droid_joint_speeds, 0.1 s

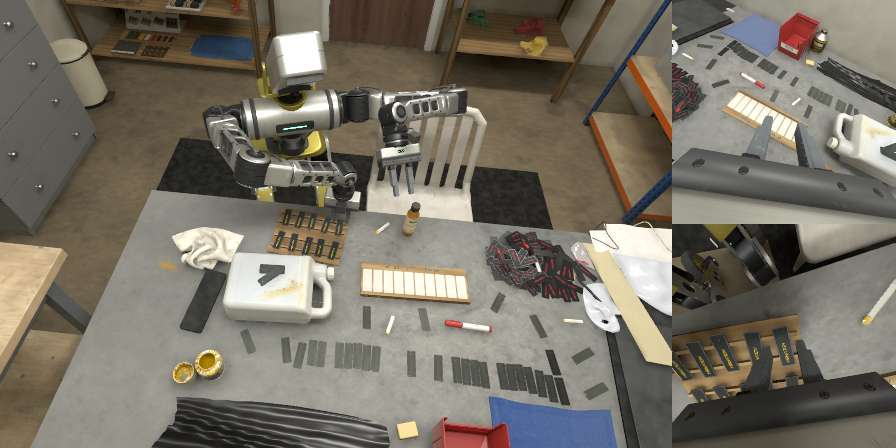R joints 106 -10 -110 97 102 -68 -55, 309 108 748, 4 -2 -100, 39 92 0, 33. L joints 117 69 -85 134 -107 84 65, 434 240 1003, 76 0 -65, 0 -100 0, 32. Torso joints 243. Base. Camera 1090 -158 1848, -56 18 -81, 25 97 4

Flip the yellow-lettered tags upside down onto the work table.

[0.03, -0.07, -0.20, -0.01, 0.03, 0.21, 0.00, 0.70, 0.02, 0.00, 0.01, -0.01, 0.02, 0.01, -0.01, 0.71, -0.007, 0.000, 0.000, 0.00]
